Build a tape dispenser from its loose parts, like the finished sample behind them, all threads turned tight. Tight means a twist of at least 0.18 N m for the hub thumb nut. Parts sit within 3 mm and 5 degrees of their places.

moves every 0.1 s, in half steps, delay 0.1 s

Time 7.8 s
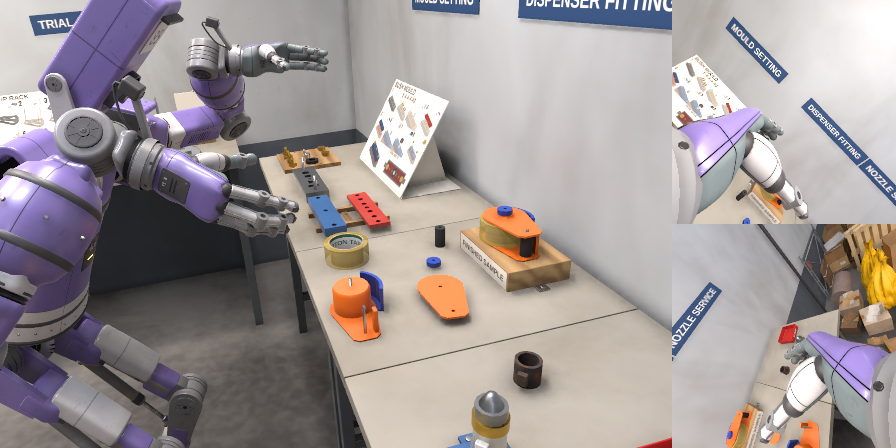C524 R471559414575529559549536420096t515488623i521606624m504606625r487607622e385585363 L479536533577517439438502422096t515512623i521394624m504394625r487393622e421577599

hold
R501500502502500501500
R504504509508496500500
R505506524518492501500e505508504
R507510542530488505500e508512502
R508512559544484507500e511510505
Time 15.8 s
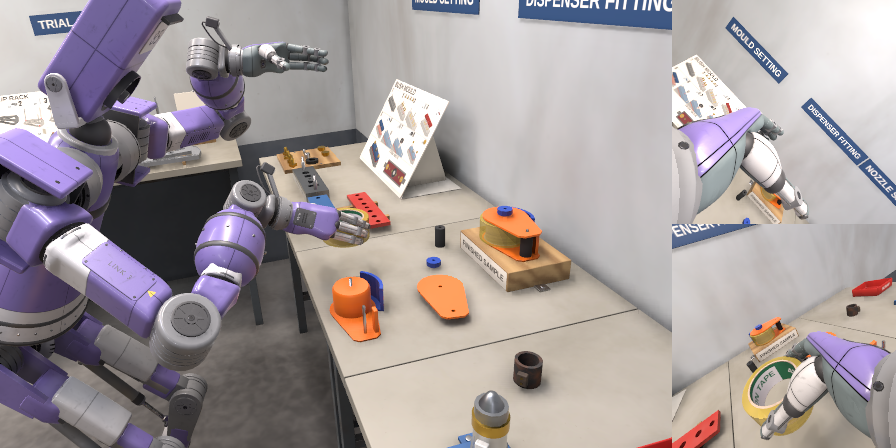C524 R492616500547556568582500443094t514491624i522601626m504599626r488596622e431616414 L479536533577517439438502422096t515512623i521394624m504394625r487393622e421577599

R497502412500538500500e481508473
R497502412500538500500e481506473
R496504413500536500500e480506475
R497508418500534500500e480506475
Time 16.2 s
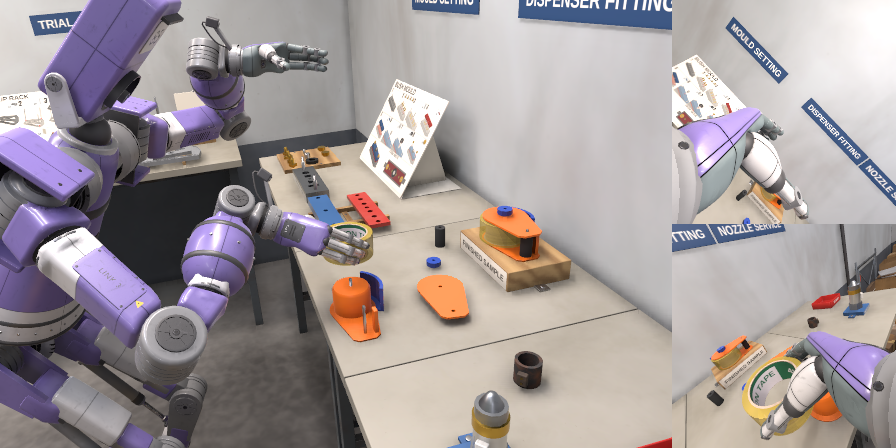C524 R492616481563556553564500423094t514491624i522601626m504599626r488596622e427617408 L479536533577517439438502422096t515512623i521394624m504394625r487393622e421577599

R498518435500528500500e481508480
R500530458500518500500
R499530481500508500500
Rt503536503i498477503
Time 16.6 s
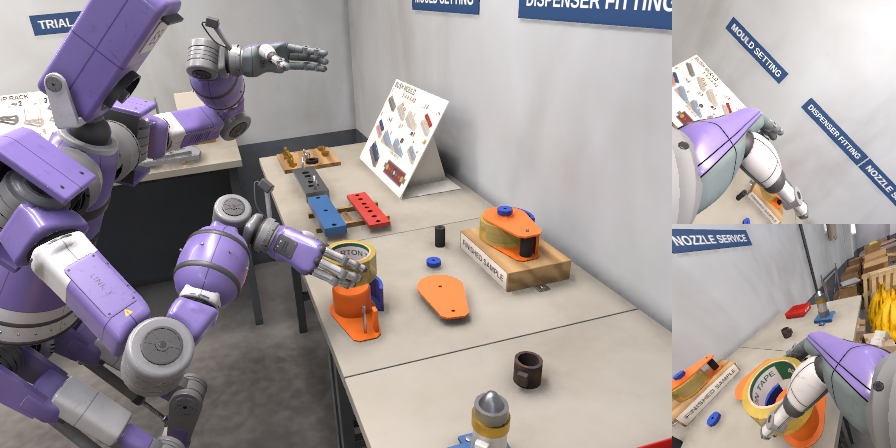C524 R492620467572556540548500412094t514491624i522601626m504599626r488596622e423619404 L479536533577517439438502422096t515512623i521394624m504394625r487393622e421577599

R501504498
R500500500
hold
hold
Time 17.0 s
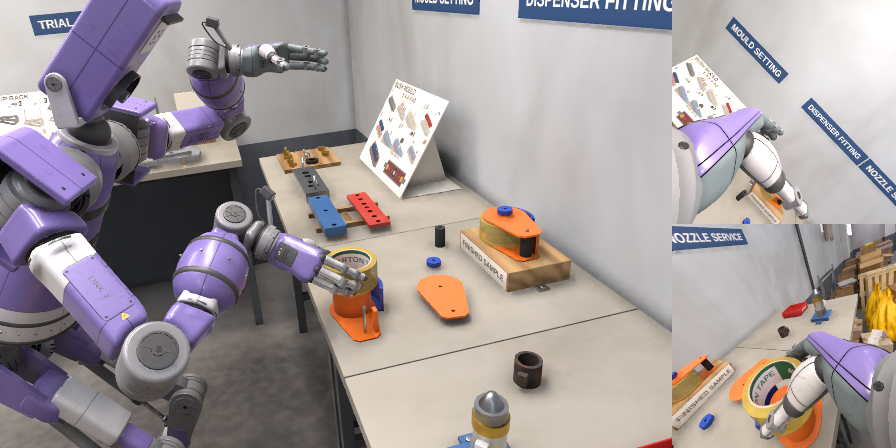C524 R492622466573556539547500412094t515491624i521601625m504599626r488596622e421620404 L479536533577517439438502422096t515512623i521394624m504394625r487393622e421577599

R498524501499500496500
R497548503500500494500
R498566501e474520495
R500558500501500498500e480514496
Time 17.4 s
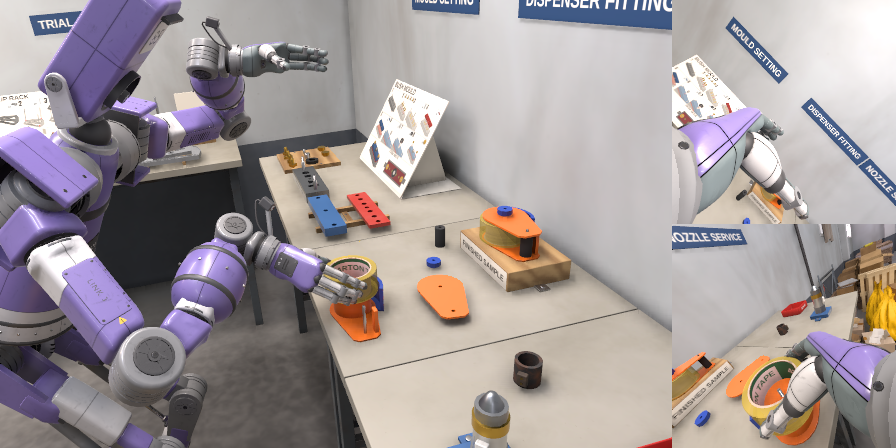C524 R492628467574554539547499412094t515491624i521601625m504599626r488596622e419622404 L479536533577517439438502422096t515512623i521394624m504394625r487393622e421577599

R500548500t501535503i499476503e486510498
R498532499
R498516499
hold
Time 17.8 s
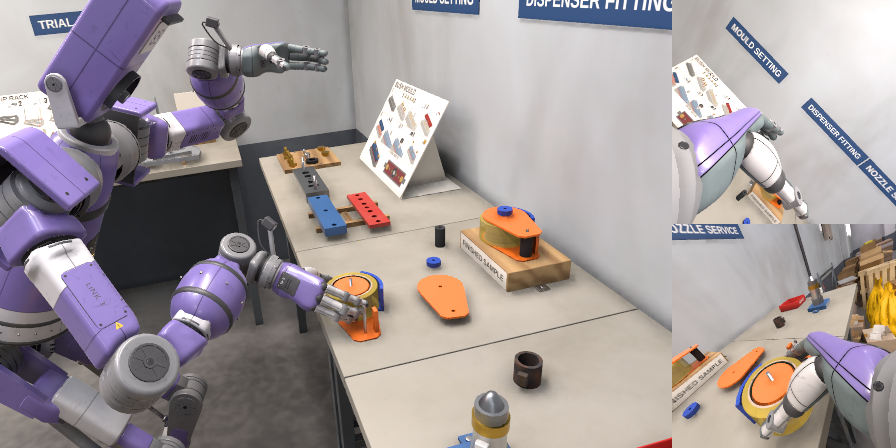C524 R492637466575554539547499412094t515491624i521601625m504599626r488596622e416624403 L479536533577517439438502422096t515512623i521394624m504394625r487393622e421577599

hold
Rt500517503i499488502m501494500
Rt499500500i500499500m500499500
Rt500499499i500501500m500501500r500501500
Rt500499499i500502500m500502500r500502500
Rt500499499i500502500m500502500r500503500
Rt500498499i500501500m500503500r500504500
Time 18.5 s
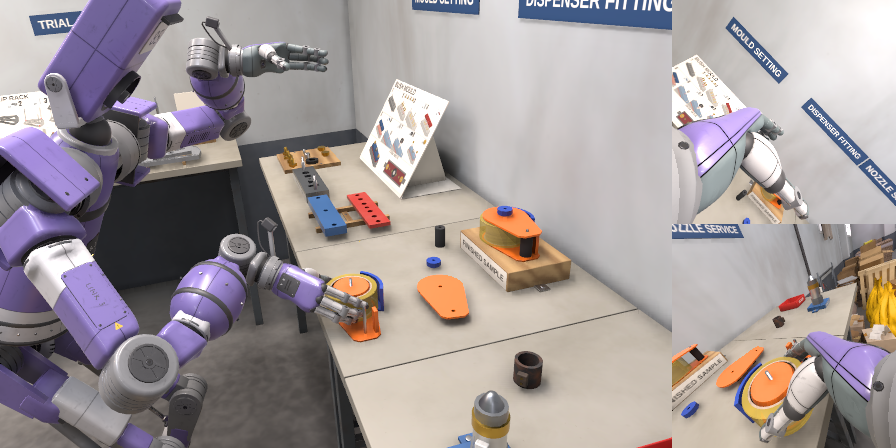C524 R492637466575554539547499412096t515488623i521604625m504600626r488597622e415624403 L479536533577517439438502422096t515512623i521394624m504394625r487393622e421577599

Rt500494497i500506497m500509498r500507500
Rt500494497i500507496r500512498
Rt500497498i500505497
Rt500500501i500501499m500503499
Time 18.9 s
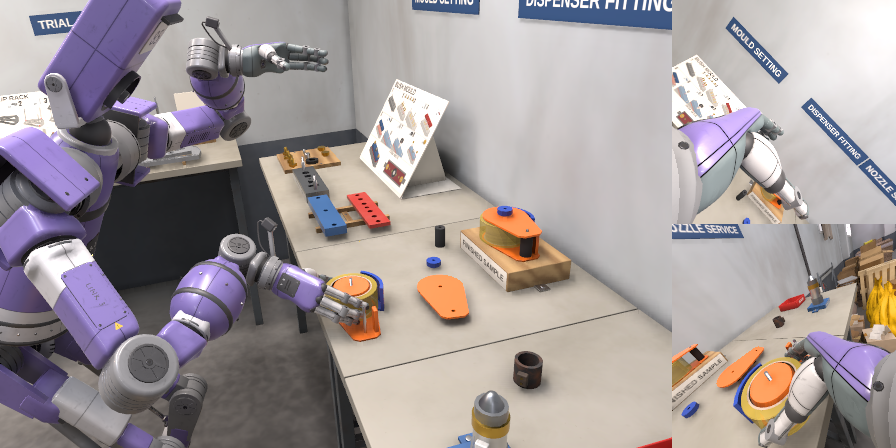C524 R492637466575554539547499412096t515483620i521609623m503608624r487605621e415624403 L479536533577517439438502422096t515512623i521394624m504394625r487393622e421577599

R498484499t500502502
R494450498
R504422507500496500500e530476503
R524412524500490500500e548468514
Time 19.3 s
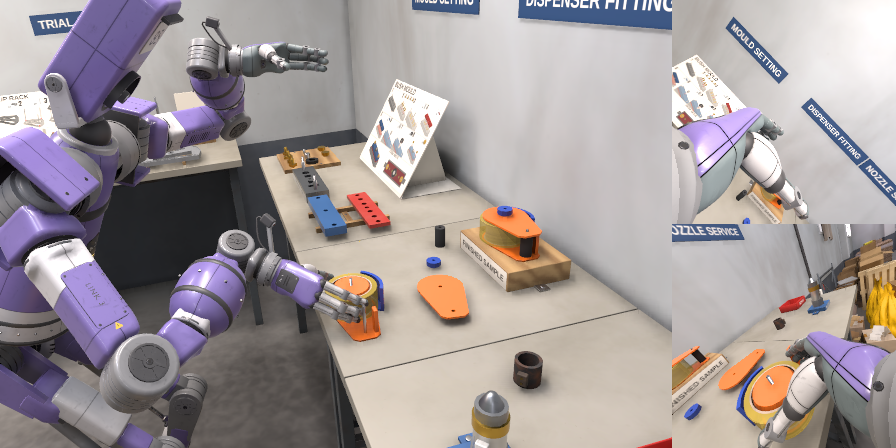C524 R491633466575554539547499412096t515483621i521610622m503610623r487611620e416624403 L479536533577517439438502422096t515512623i521394624m504394625r487393622e421577599

R548416543500484500500e557464527
R564430558500480500500e558464538
R575442566500478500500e554464543
R578448569502476499500e552462544
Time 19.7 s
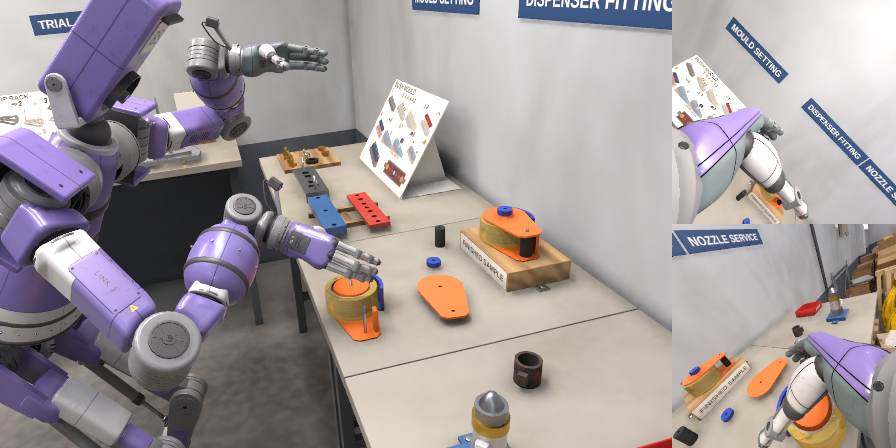C524 R499616474570554546555499417096t515484621i521610622m503610623r487611620e427617408 L479536533577517439438502422096t515512623i521394624m504394625r487393622e421577599

R576452568502476499500e547462545
R580452569502476499500e547458547
R578454569500478500500e544454550
R581452572500476500500e542450554
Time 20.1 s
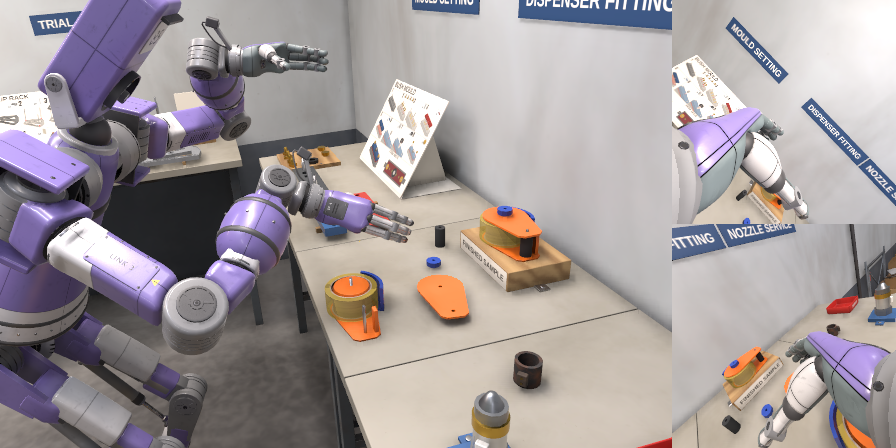C524 R515606489562554558569500427096t515484621i521610622m503610623r487611620e437609417 L479536533577517439438502422096t515512623i521394624m504394625r487393622e421577599

R579452571500476500500e539446557
R578452567502476499500e534444560
R570456560502480499500e527446558
R557466548501484498500
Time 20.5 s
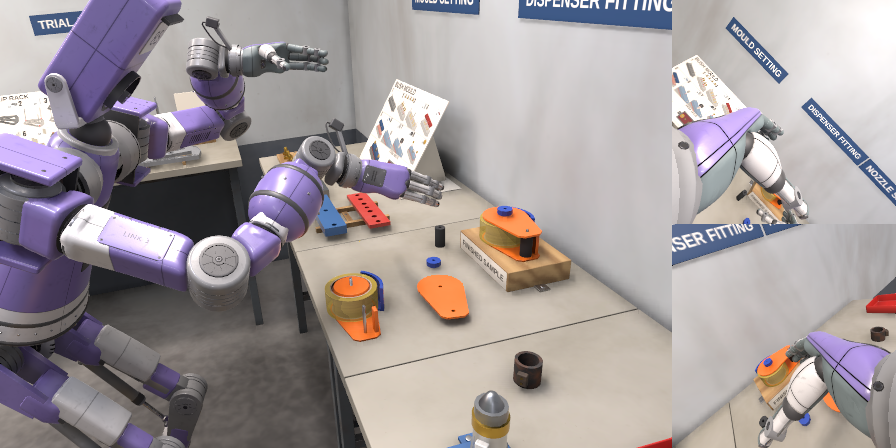C524 R531596504551553568580500440096t515484621i521610622m503610623r487611620e445598430 L479536533577517439438502422096t515512623i521394624m504394625r487393622e421577599

R537480532500490500500
R519492514
hold
R501502498501500498500
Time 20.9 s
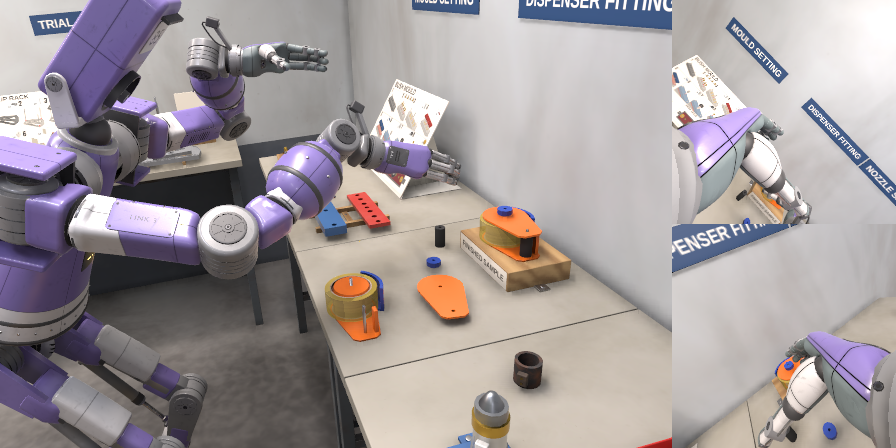C524 R539591512545553572585500447096t515484621i521610622m503610623r487611620e448590438 L479536533577517439438502422096t515512623i521394624m504394625r487393622e421577599

R500500500
hold
R499504502e498512506 L500504500e506510493
R500518500e494542519 L502516501e522536483
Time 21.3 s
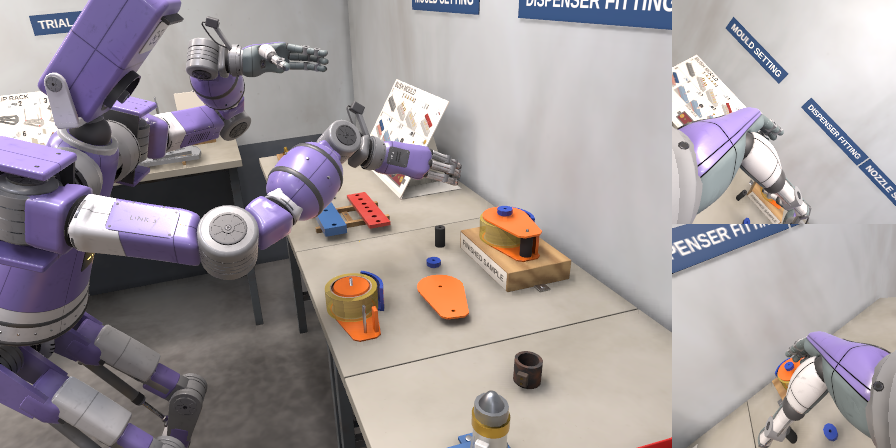C524 R539591512545553572585500447096t515484621i521610622m503610623r487611620e448591438 L479536533577517439438502422096t515512623i521394624m504394625r487393622e421577599

R500534500499500502500e491572531 L502532499e533562472
R502548499e489586536 L504544499e537578467
R502556501e487590538 L502554499e542594456
R502560501e485586535 L504560499499500502500e553612434
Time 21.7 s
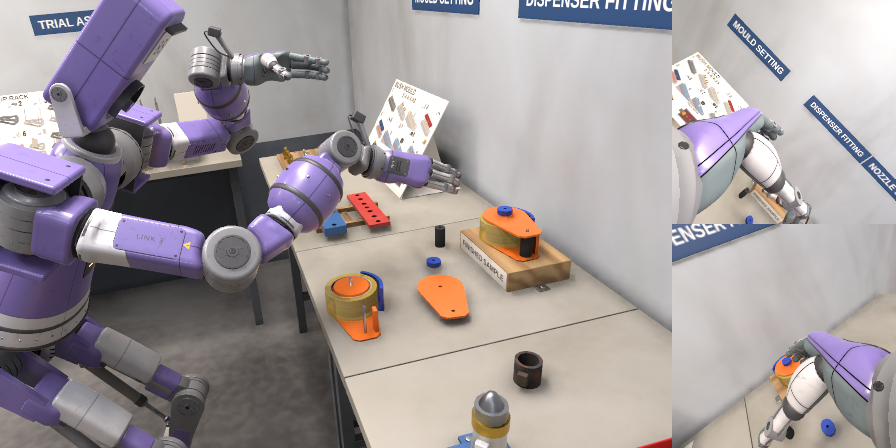C524 R539597512545553572585500447096t515484621i521610622m503610623r487611620e446603443 L480542533577517439438502422096t515512623i521394624m504394625r487393622e426588595

R500556500e489578530 L508560500e542598443
R500550500e492570527 L513560500501500504500e523574471
R500542500e495562524 L512556501501500504500e510552493
R499540502e495560526 L513556500501500504500e507548498
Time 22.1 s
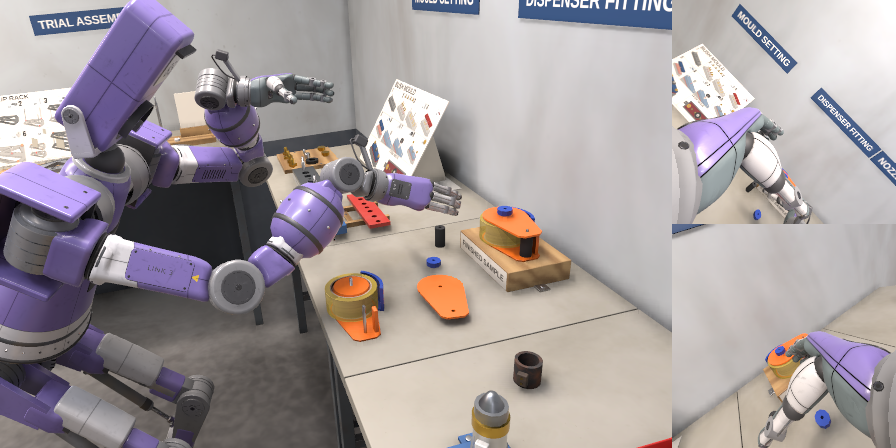C524 R539609512545553572585500447096t515484621i521610622m503610623r487611620e444619449 L481555533577519439437501422096t515512623i521394624m504394625r487393622e433607586

R500544500e494562527 L515560498501500504500e506550500
R500542500e493562529 L515560498501500504500e506552500
R500540500e492562533 L513558500499500504500e509550498
R500526500e496554536 L510544501499500504500e516538496
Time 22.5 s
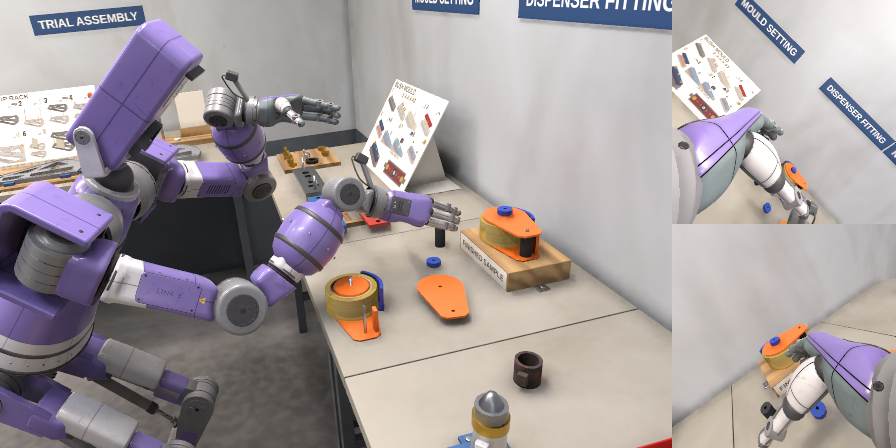C524 R539618512545553572585500447096t515484621i521610622m503610623r487611620e443632454 L484567533576521439437499422096t515512623i521394624m504394625r487393622e435618585

Re492532535 L506522500
hold
R498496501501500498500
hold
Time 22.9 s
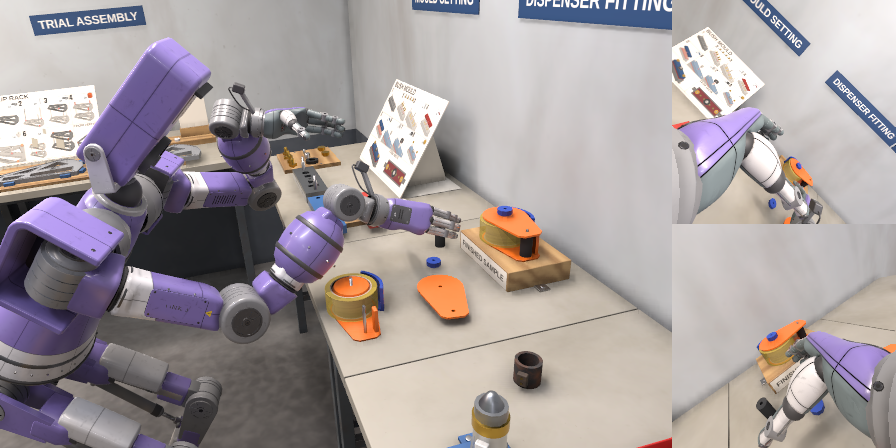C524 R539621512545553572585500447096t515484621i521610622m503610623r487611620e442639461 L486573532576522439437498422096t515512623i521394624m504394625r487393622e437623585

hold
hold
Ri499500501m500497500
Rt500501500i497499501m500475499r500486502
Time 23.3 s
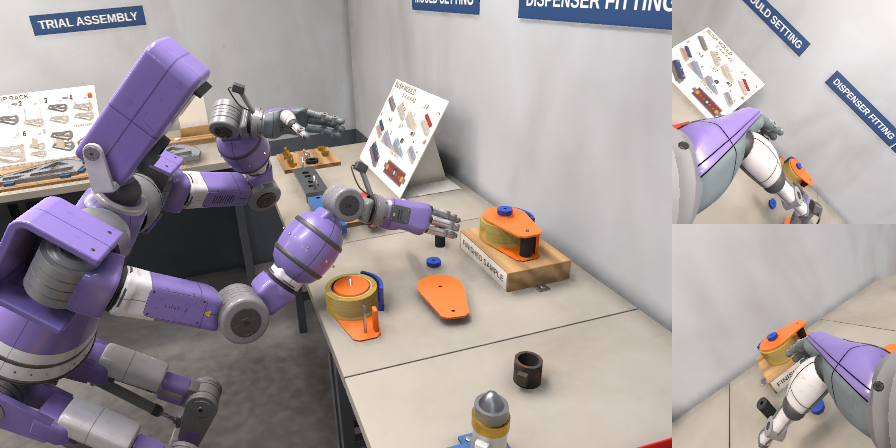C524 R539621512545553572585500447096t515484621i521610622m503610623r487611620e441639461 L486573532576522439437498422096t515512623i521394624m504394625r487393622e437623585

Rt500503501i495497502m501447483r500454495
Rt500504502i495496502m502441460r502433467
Rm503460455r503447449
Rt500502501m502485469r503475456
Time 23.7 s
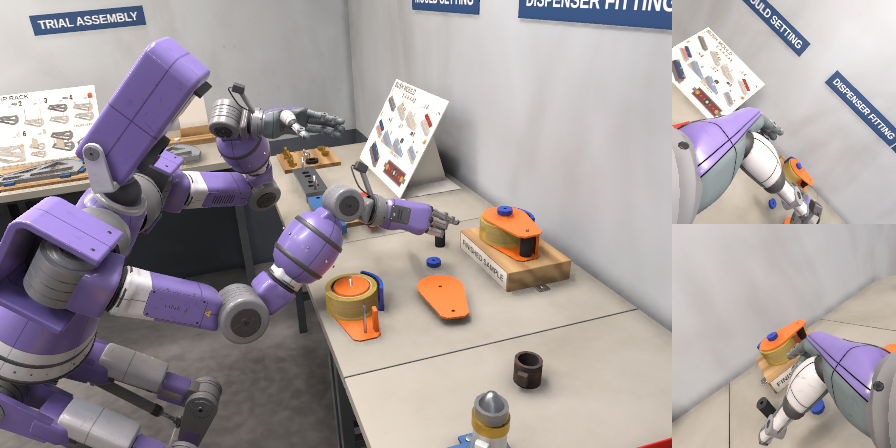C524 R539621512545553572585500447078t515486622i516607623m505551596r488551602e441639461 L486573533576522439437498422096t515512623i521394624m504394625r487393622e437623585

hold
Rm500499496r500499493
Rt500501500i500499500r500501496
R503506505t500506501i500493501
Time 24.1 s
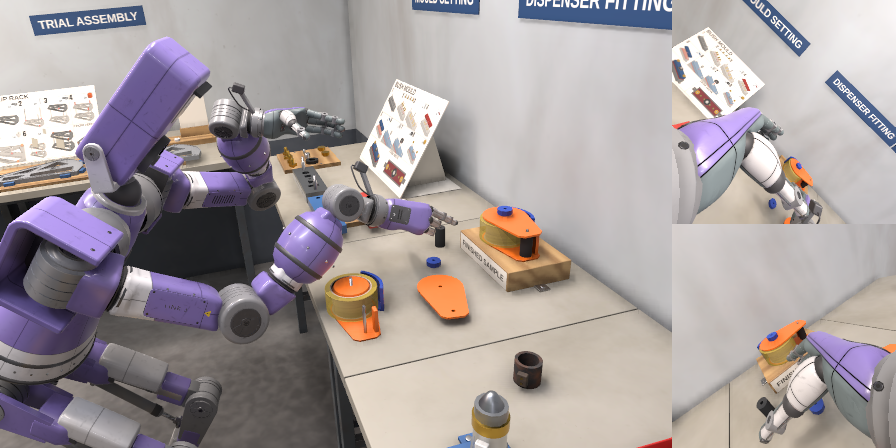C524 R539621512545553572585500447071t515488623i515604624m506544575r490539569e441639461 L486573533576522439437498422096t515512623i521394624m504394625r487393622e437623585

R507512510t500511501i500489501r500501498
R511518518t500515501i500491500e506494493
R514522523t500513501e512488487
R516528523t500512500i500493499e512486487
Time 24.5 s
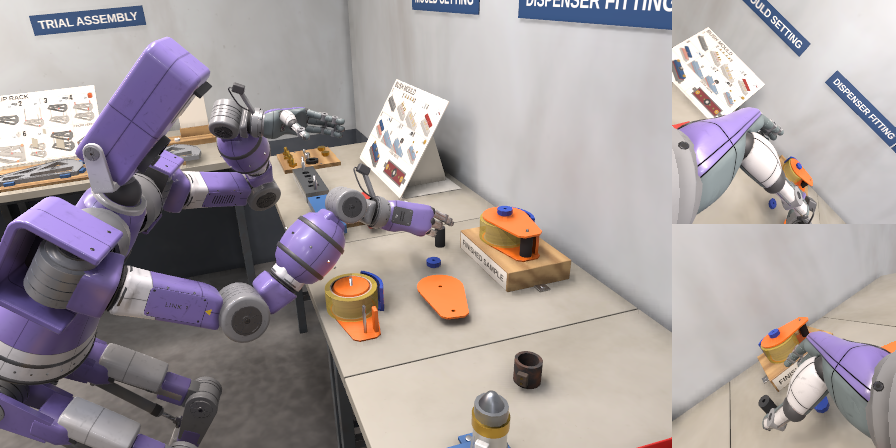C524 R541624514545553572585500447051t515501624i516591626m506543575r490540566e442639461 L486573533576522439437498422096t515512623i521394624m504394625r487393622e437623585

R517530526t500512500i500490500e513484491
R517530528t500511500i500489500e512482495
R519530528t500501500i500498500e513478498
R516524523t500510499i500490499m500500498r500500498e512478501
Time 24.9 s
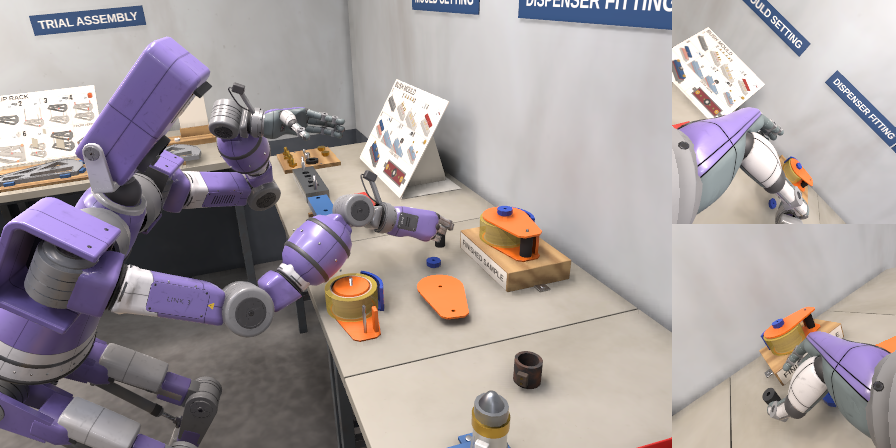C524 R544630520545553572585500447032t515514625i516581626m506543575r490540566e444636459 L486573533576522439437498422096t515512623i521394624m504394625r487393622e437623585

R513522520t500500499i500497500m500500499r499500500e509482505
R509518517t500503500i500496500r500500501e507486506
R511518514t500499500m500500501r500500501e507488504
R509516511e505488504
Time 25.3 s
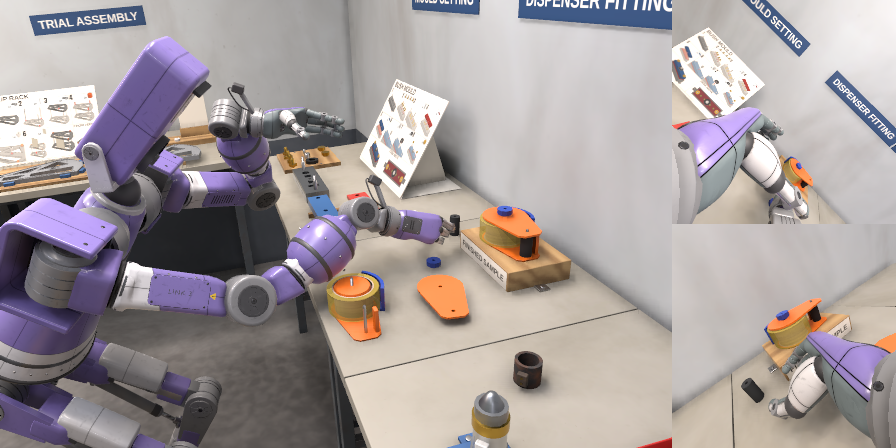C524 R547633524545553572585500447028t515517624i515576626m506543574r490540566e446632459 L485573533576522439437498422096t515512623i521394624m504394625r487393622e436623585

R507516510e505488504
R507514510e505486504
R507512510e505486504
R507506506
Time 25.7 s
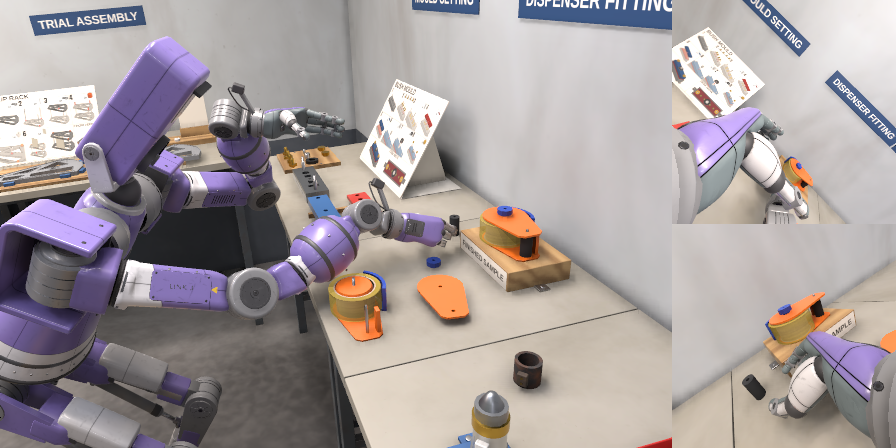C524 R548636527545553572585500447027t515517624i516576626m506543574r490540566e447629460 L485573533576522439437498422096t515512623i521394624m504394625r487393622e436623585

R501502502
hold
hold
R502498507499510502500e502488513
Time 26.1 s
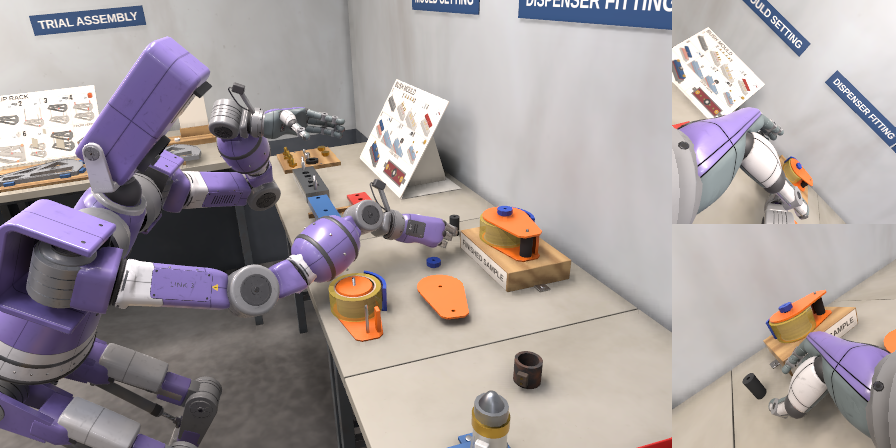C524 R549637527545553572585500447027t515517624i516576626m506543574r490540566e447628460 L486573532576522439437498422096t515512623i521394624m504394625r487393622e437623585

R502496513499522502500e502474528
R500494521500532500500e500460542
R501494519500534500500e497450551
R501494511500524500500e496462541
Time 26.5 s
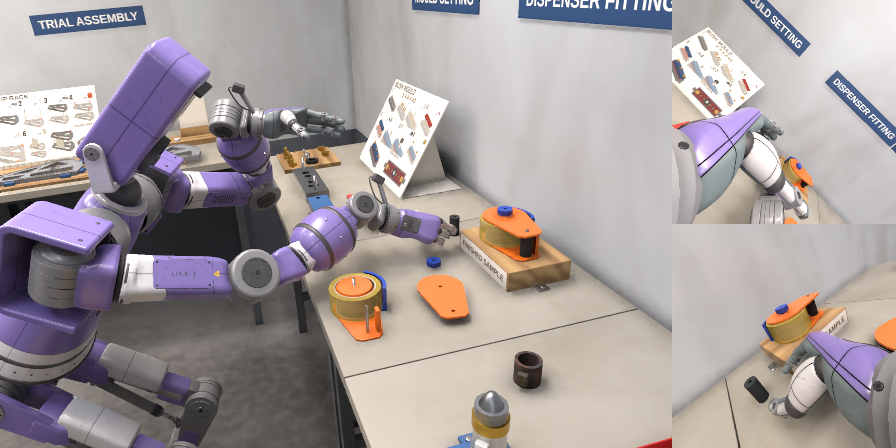C524 R549636530556553564575500434027t515517624i516576626m506543574r490540566e448623465 L486573533576522439437498422096t515512623i521394624m504394625r487393622e437623585

Re497482518
hold
R500502500
R499502502
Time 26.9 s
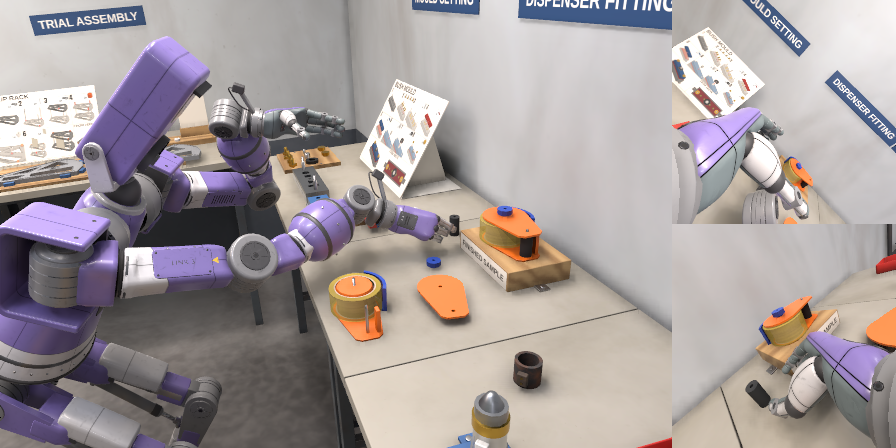C524 R550636530561553559570501428027t515517624i516576626m506543574r490540566e447618470 L486573532576522439437498422096t515512623i521394624m504394625r487393622e436623585

R499498502e502504499 L500506500e510512488
Re506512495 L502510501e536544440
Re509520492 L504522499e558570396
R502498499e513526491 L509536498501500504500e544568415
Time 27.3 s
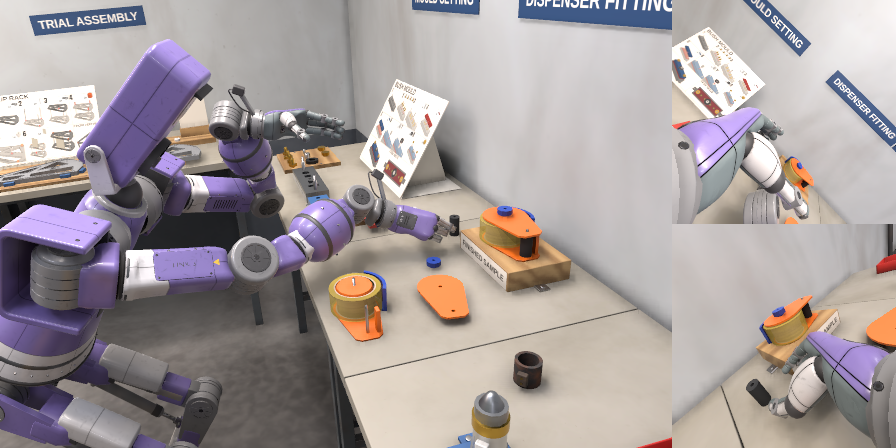C524 R549636531560553559570501429027t515517624i516576626m506543574r490540566e448619470 L486574533576522438437498422096t515512623i521394624m504394625r487393622e439627581

Re515530492 L513548500e521552464
Re515534492 L514554502501498504500e509550492
R504524501 L501502502500500500500
hold
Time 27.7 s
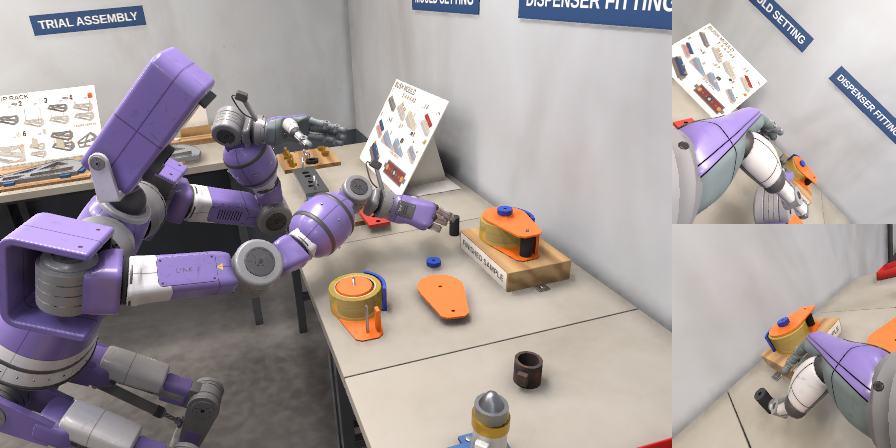C524 R549628531561552560570499429027t515517624i516576626m506543574r490540566e450621468 L486578533575524439437497422096t515512623i521394624m504394625r487393622e445635570

hold
L502500501
hold
R500500500 L500498500
R500488500e494494507 L498490499e502492492
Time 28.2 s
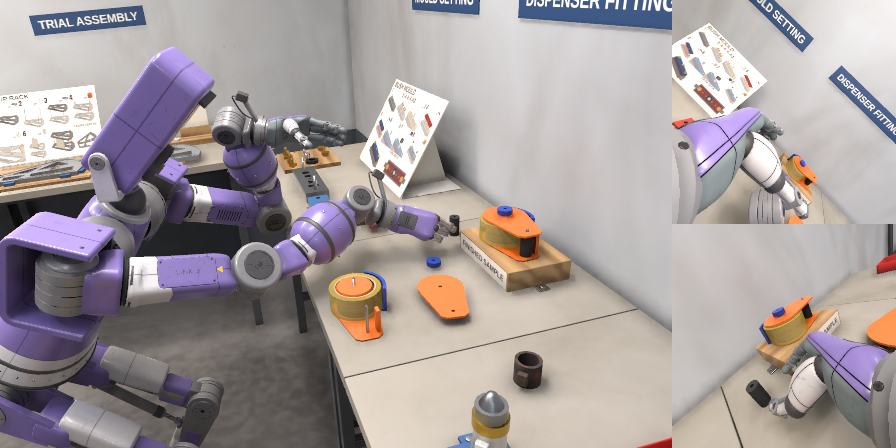C524 R550636530560553560570501429027t515517624i516576626m506543574r490540566e449622469 L486578533575524439437498422096t515512623i521394624m504394625r487393622e444635571

R498472499e487480515 L498474499e500480485
R498460501e482460518 L498460499e495470480
R498452501e486444513 L498452501e497462476
R500442500e493432504 L499444502e504454472
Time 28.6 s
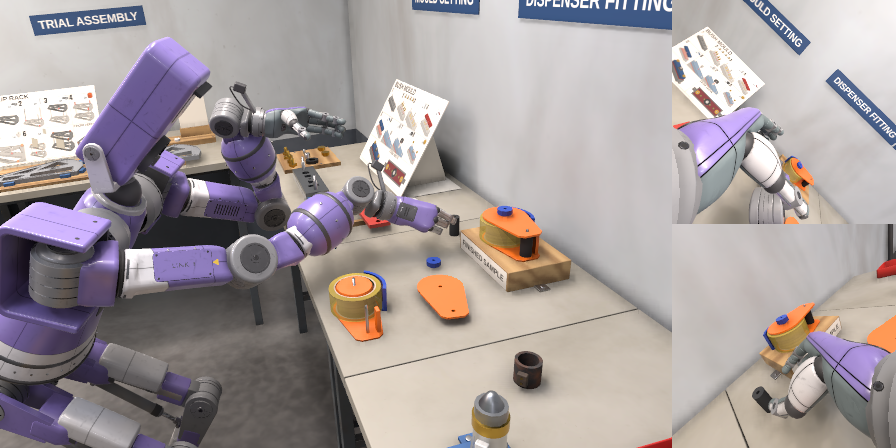C524 R549629530560553560570501429027t515517624i516576626m506543574r490540566e447618471 L486571533575523438437498422096t515512623i521394624m504394625r487393622e445631568

R500448500e496432501 L500450500500500500500e501458475
R500454500e496434501 L500454500e497462480
R500460500500500500500e496438501 L500460500e494466484
R499458502e496434501 L500458500e497464482
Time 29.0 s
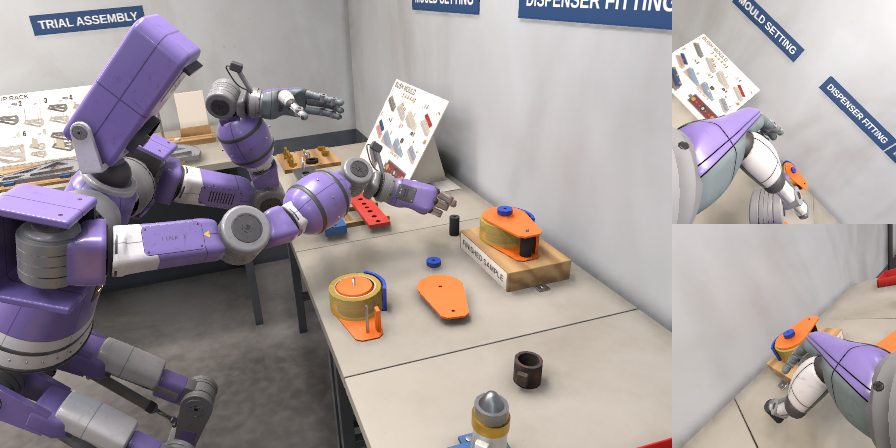C524 R549618530560553560570500429027t515517624i516576626m506543574r490540566e445604472 L486561533575523438437498422096t515512623i521394624m504394625r487393622e445622563

R499460502e495432503 L501458498e497464482
R500458500e495428503 L501458498e497462482
R501456498500500500500e495434503 L502460501e494466484
R501446496501500498500e495438503 L502460501e497464482
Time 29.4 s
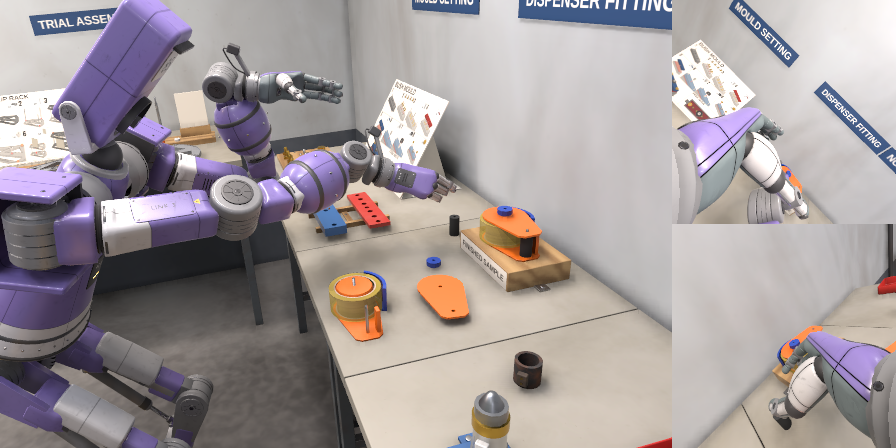C524 R549610531561553560570500429027t515517624i516576626m506543574r490540566e444590473 L486552533575523438437498422096t515512623i521394624m504394625r487393622e444614560

R499434498499500496500e496442501 L500456500e497462480
R498428499499500496500e494444500 L500454500e499460477
R498434499499500496500e493448502 L502460501e497466474
R498452501e492454506 L502472501e492476477
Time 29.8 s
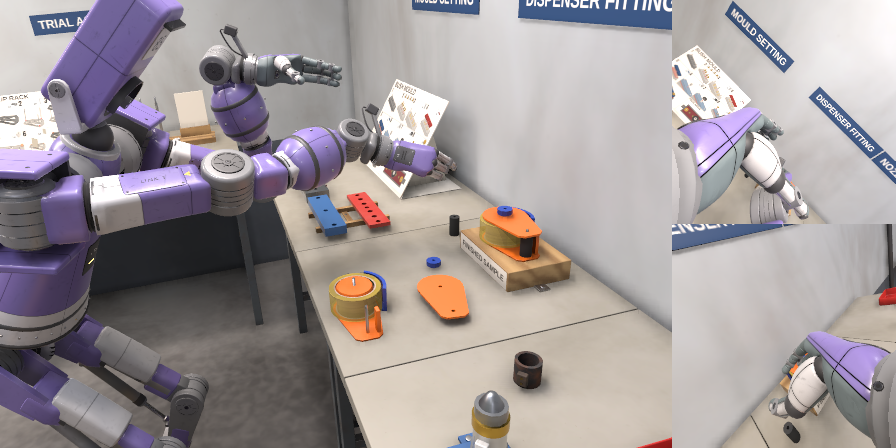C524 R549596530562551559570498428027t515517624i516576626m506543574r490540566e443578473 L486543533575523438437498422096t515512623i521394624m504394625r487393622e444606555

R498472501e494470507 L502486499e492488485
R500490500e497488503 Le494496492
hold
hold
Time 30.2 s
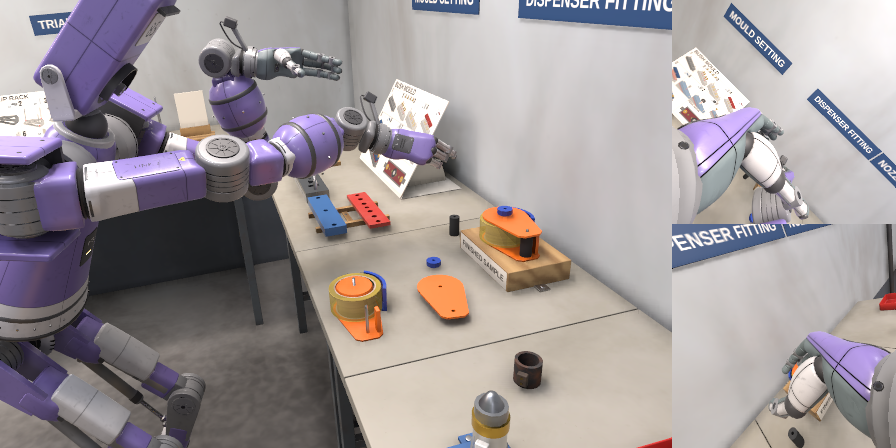C524 R549591530563551559570498428027t515517624i516576626m506543574r490540566e442571474 L486541533575523438437497422096t515512623i521394624m504394625r487393622e443603552

hold
hold
R496496478500498500500
R493500454498496499500e536524398
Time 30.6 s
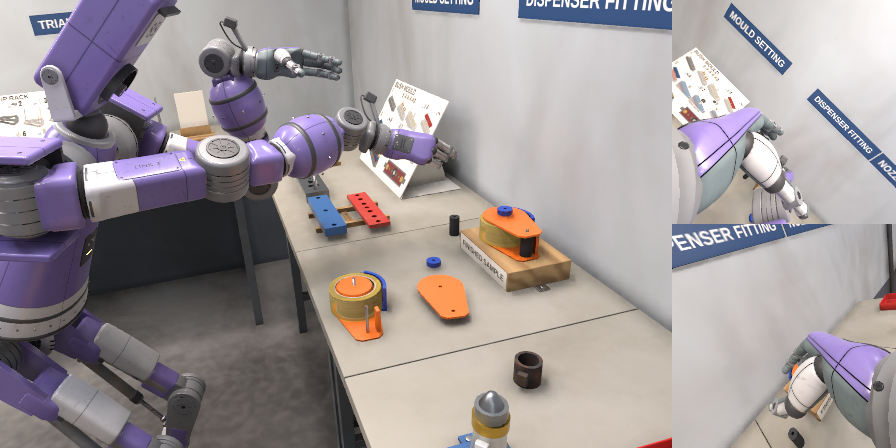C524 R549591530562551559570497429027t515517624i516576626m506543574r490540566e442572474 L486540533575523438437497422096t515512623i521394624m504394625r487393622e443603552

R490504428498494501500e536530377 L501500498
R482506411497490503500e525530366
R478502396497488503500e515530356
R477502385497488503500e502522357
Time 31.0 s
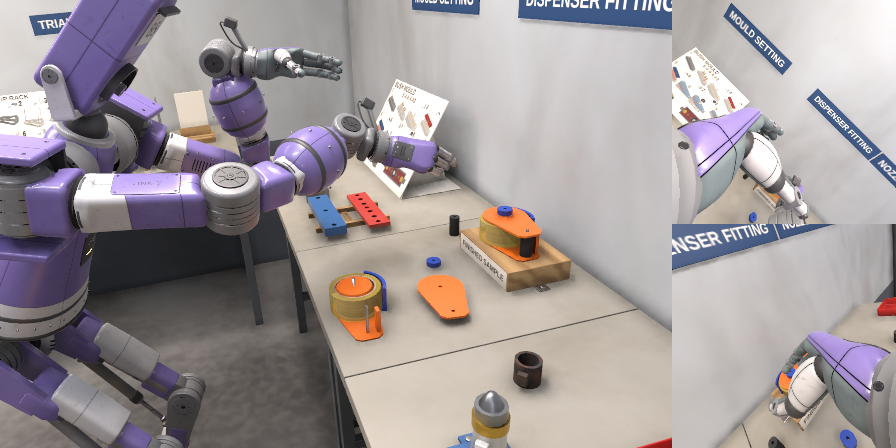C524 R546591515559552561573497432027t515517624i516576626m506543574r490540566e449577452 L486540533575523438437498422096t515512623i521394624m504394625r487393622e443603552

R479504386497488503500e492514371 L506508502501500502500
R480504384497488503500 L524530509505500506500
R479504387497488503500 L545558515509498511500
R479502386496488505500 L559578519511498514500
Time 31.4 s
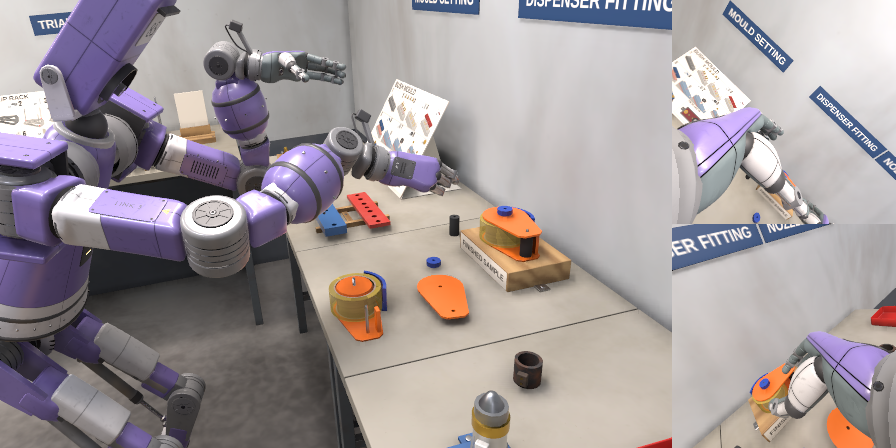C524 R542592492553555565579497438027t515517624i516576626m506543574r490540566e448581424 L490545534574527439437498422096t515512623i521394624m504394625r487393622e441605553

R479502386496488505500e461492397 L565586521513498514500
R479502386497488503500e455486399 L568590524513498514500
R479502387497488503500 L568590524514498515500
R479504387497488503500 L568592524514498517500
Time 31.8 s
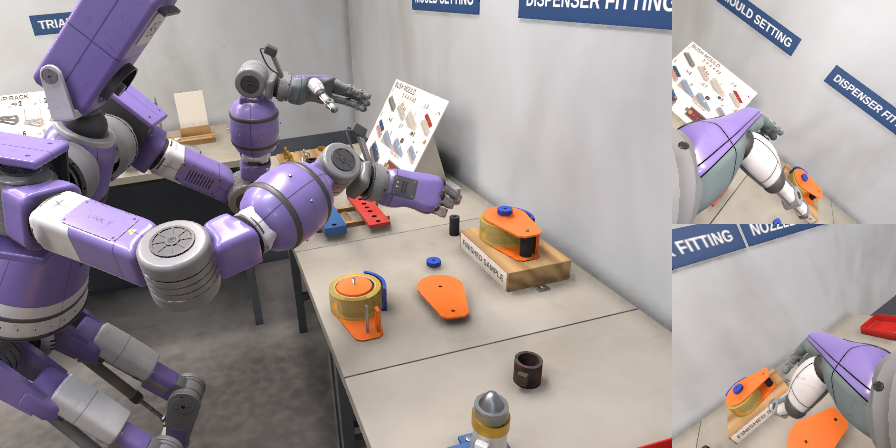C524 R537593468546558567583497445027t515517624i516576626m506543574r490540566e440581403 L503563539572540443438498421096t515512623i521394624m504394625r487393622e433615556

R479504386497488503500 L570592525514498517500
R479504386497488503500e449480433 L570592525513500514500
R480502390497488503500e450476442 L569588522513500514500
R479502386497488503500 L570592523512498516500
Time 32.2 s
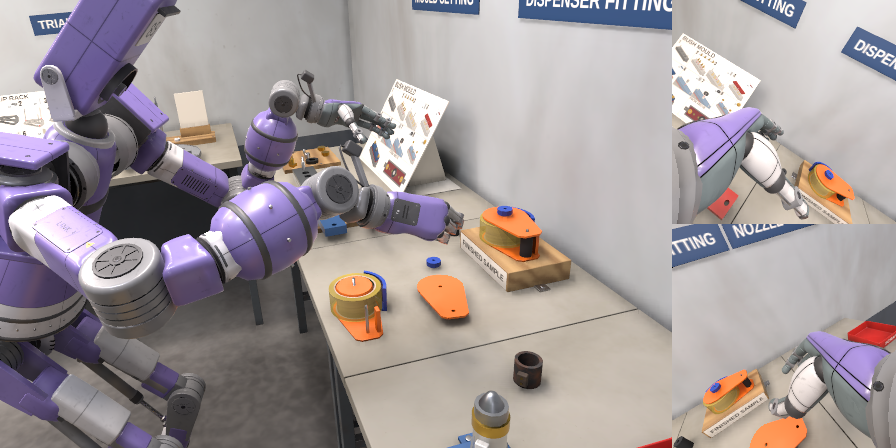C524 R533594445539560570588498452027t515517624i516576626m506543574r490540566e429579387 L517583544566553447438498421096t515512623i521394624m504394625r487393622e428620558

R480504390497488503500 L569588522513498514500
R481504388497490503500 L569590522514498515500
R480504396497490503500 L569588522514498515500
R482504413497490503500 L570590523514498515500e519480499
